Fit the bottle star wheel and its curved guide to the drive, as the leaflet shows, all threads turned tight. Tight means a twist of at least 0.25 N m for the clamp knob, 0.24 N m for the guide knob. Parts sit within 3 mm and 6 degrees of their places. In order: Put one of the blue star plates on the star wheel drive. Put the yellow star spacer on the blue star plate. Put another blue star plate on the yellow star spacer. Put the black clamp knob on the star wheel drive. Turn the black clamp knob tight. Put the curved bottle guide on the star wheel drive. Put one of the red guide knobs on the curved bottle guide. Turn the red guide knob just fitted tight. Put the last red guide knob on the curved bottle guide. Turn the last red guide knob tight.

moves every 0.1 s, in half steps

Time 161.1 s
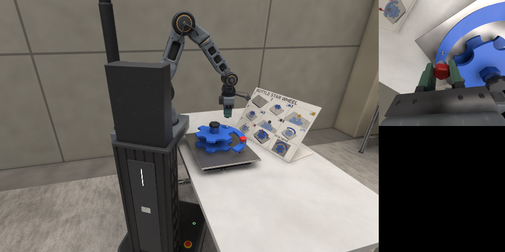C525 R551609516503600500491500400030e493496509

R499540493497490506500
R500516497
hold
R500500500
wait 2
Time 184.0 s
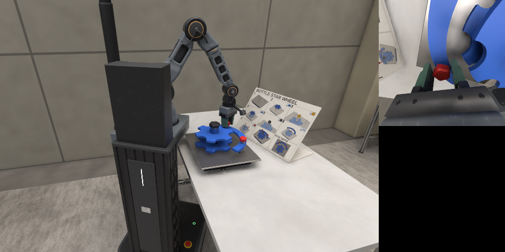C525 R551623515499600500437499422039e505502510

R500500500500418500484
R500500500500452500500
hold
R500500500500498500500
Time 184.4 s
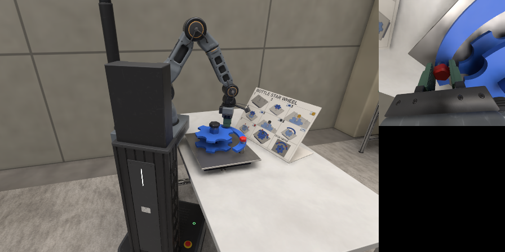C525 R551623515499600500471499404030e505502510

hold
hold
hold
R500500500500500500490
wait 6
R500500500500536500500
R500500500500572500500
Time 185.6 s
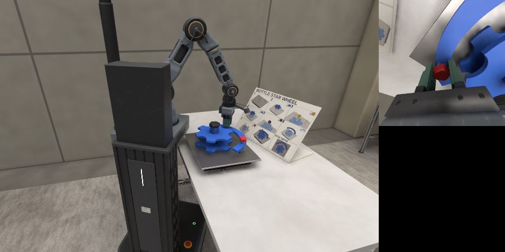C525 R551623515499600500462499407030e505502510

R500500500500596500500
R500500500500606500500
R500500500500612500500
R500500500500614500500
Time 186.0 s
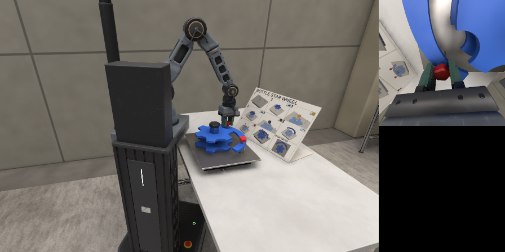C525 R551623515499600500409499459030e505502510

R500500500500614500500
R500500500500614500500
R500500500500614500500
R500500500500614500500
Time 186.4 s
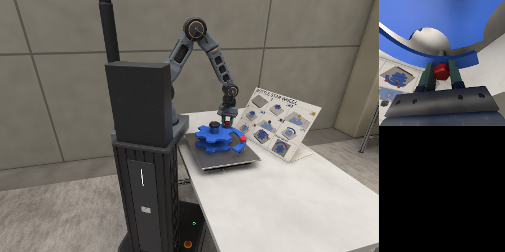C525 R551623515499600500413499550030e505502510

R500500500500612500500
R500500500500612500500
R500500500500614500500
R500500500500614500500
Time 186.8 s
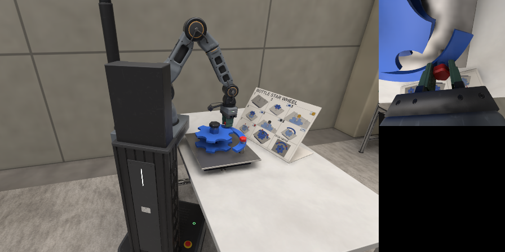C525 R551623515499600500479500598030e505502510

R500500500500614500500
R500500500500614500500
R500500500500614500500
R499500501500614500500
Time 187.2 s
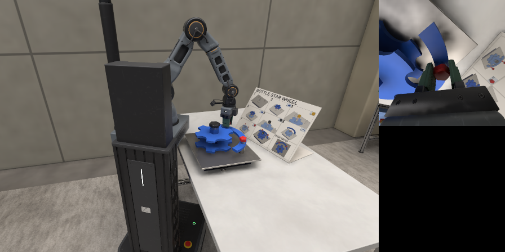C525 R551623515499600500559500581030e505502510

R499500501499614501500
R499500501499612501500
R499500501500614500500
R500500500500614500500
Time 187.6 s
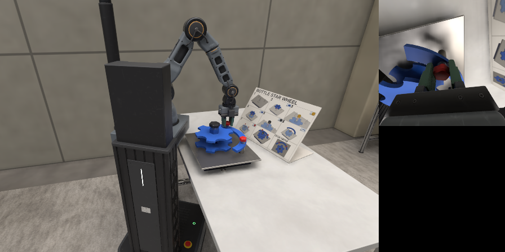C525 R551623515499600500599501510030e505502510

R500500500500614500500
R500500500500614500500
R500500500500614500500
R500500500500610500500
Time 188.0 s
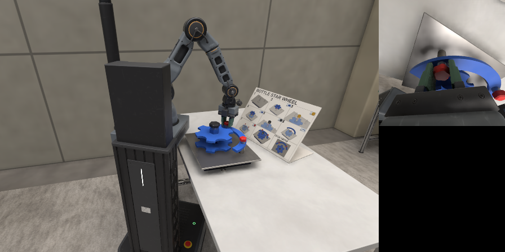C525 R551623515499600500574500433030e505502510

R500500500500600500500
R500500500500586500510
R500500500500554500509
R500500500500524500500
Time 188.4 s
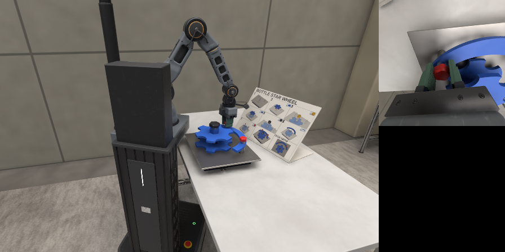C525 R551623515499600500531500405030e505502510

hold
hold
hold
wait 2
R500500500500468500500
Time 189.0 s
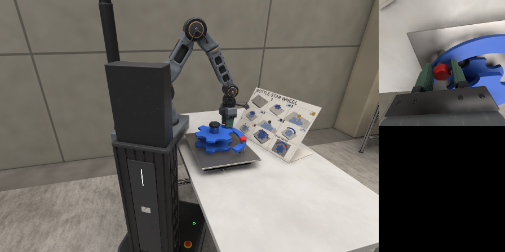C525 R551623515499600500530500405039e505502510

R500500500500436500500
R500500500500412500500
R500500500500398500500
R500500500500392500500
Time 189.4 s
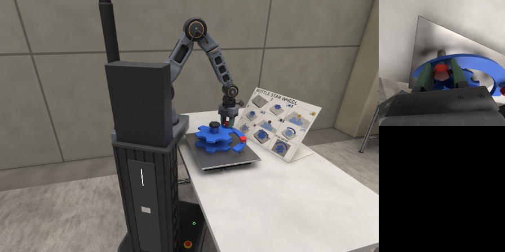C525 R551623515499600500579500438039e505502510

R500500500500392500500
R499500501500392500500
R499500501500392500500
R500500500499392501500
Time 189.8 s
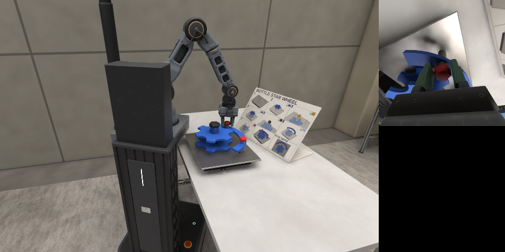C525 R551623516499600500599501513039e505502510

R500500500499392501500
R501500501500392500500
R500500500501392501500
R500500500501392501500
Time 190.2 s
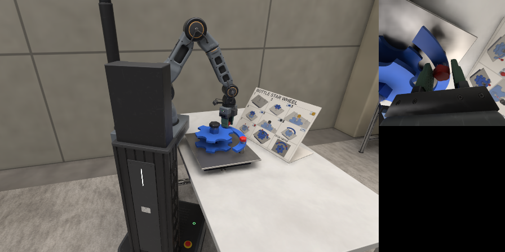C525 R551623516499600500560501580039e506502510

R500500500500390500500
R500498500500392500500
R500498500500392500500
R501500499500392500500
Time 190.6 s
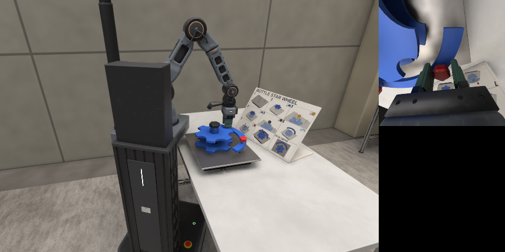C525 R551623516499600500484500599039e505502510

R500500500500394500500
R500500500500404500500
R500500500500422500484
R500500500500454500500
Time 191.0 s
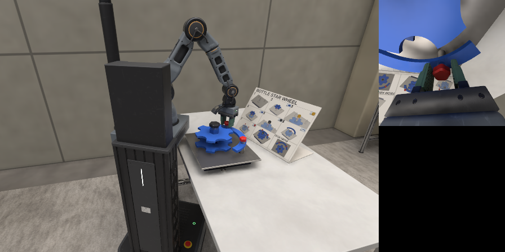C525 R551623515499600500424500565039e505502510

hold
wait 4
R500500500500500500490
hold
hold
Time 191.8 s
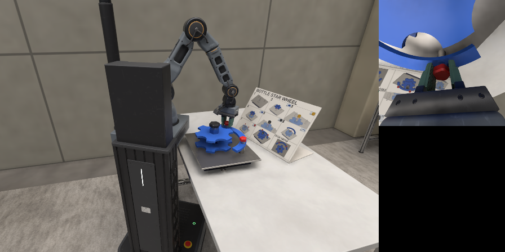C525 R551623515499600500420500559030e505502510

R500500500500530500500
R500500500500562500500
R500500500500584500500
R500500500500596500500
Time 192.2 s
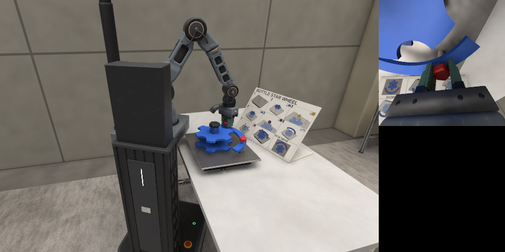C525 R551623515499600500448500585030e505502510

R500500500500604500500
R500500500500604500500
R500500500500604500500
R499500501500604500500
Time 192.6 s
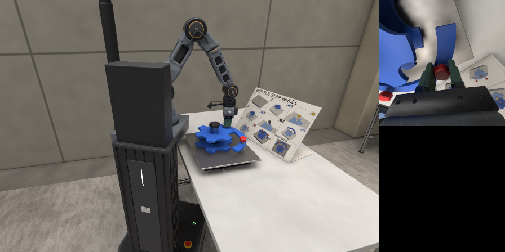C525 R551623515499600500521500598030e506502510

R499500501500604500500
R499500501500604500500
R500500500500600500500
R500500500500594500500
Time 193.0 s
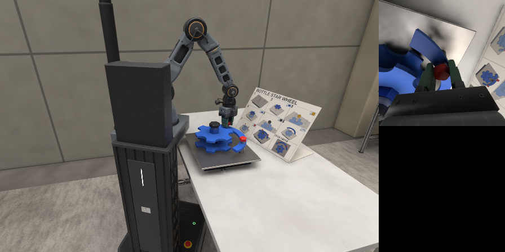C525 R551623515499600500583501556030e506502510

R500500500500588500500
R500500500500584500500
R500500500500582500500
R500500500500578500500
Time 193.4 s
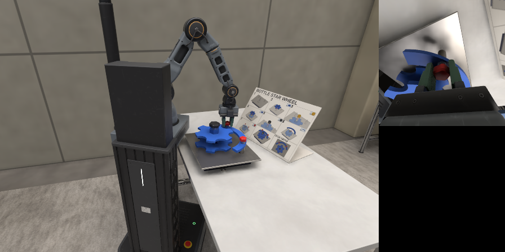C525 R551623515499600500600501497030e506502510

R500500500500570500500
R500500500500558500500
R500500500500536500490
hold
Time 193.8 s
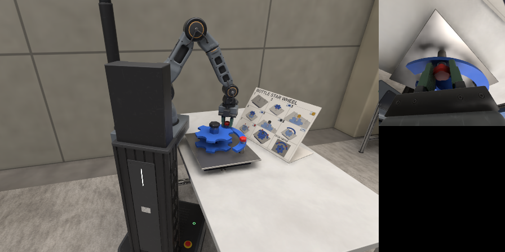C525 R551623515499600500592501460031e506502510

hold
hold
hold
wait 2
R500500500500502500510
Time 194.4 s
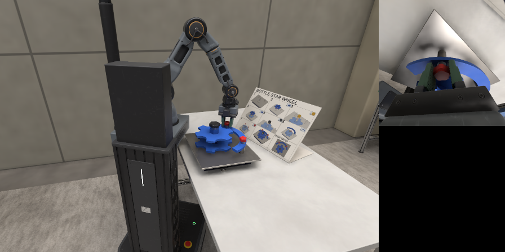C525 R551623515499600500591501459031e506502510

R500500500500502500508
hold
hold
R500486500
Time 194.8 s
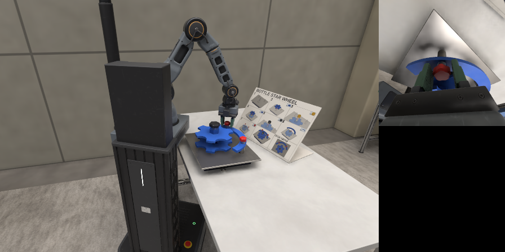C525 R551623515499600500591501458039e506502510

R500462500
R501434501502500487540
R504412502504500466540
R507400502507500449540
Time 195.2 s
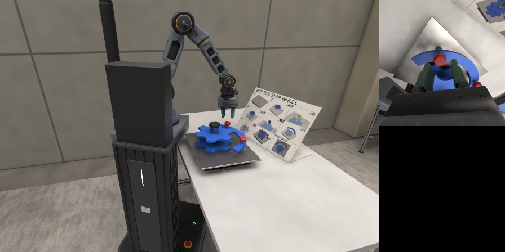C525 R552611516511599501590491458039e492496508

R510400502508500442540
R510408502507500446540
R507418502505500456533
R504444502504500472500
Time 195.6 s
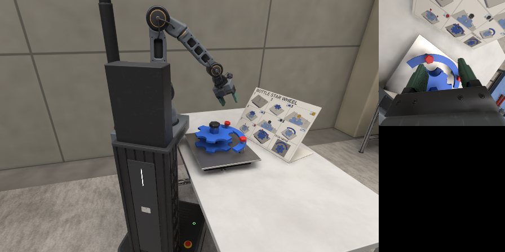C525 R554591516547588506581459457065e466492505

R503474500
hold
hold
hold
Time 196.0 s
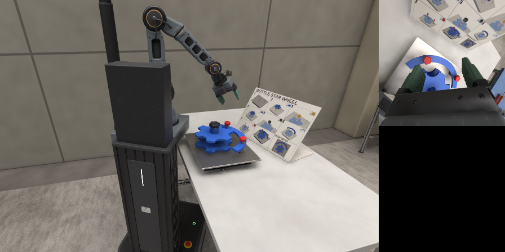C525 R554588516552585506578456456080e462492504

hold
hold
hold
hold
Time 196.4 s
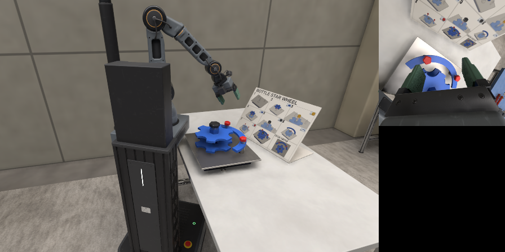C525 R554588516552585506578456456080e462492504

hold
hold
hold
hold
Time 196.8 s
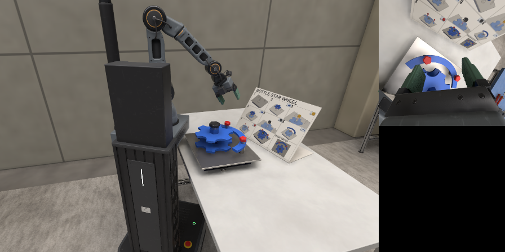C525 R554588516552585506578456456080e462492504

done
